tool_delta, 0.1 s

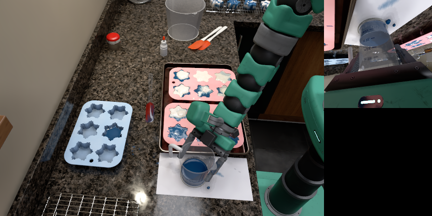R 97 678 369, -51 69 -51, 70 -2 -72, 92. Camera 1656, 0 76 65, 100 0 0

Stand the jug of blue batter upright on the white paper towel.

R500500499500500500518
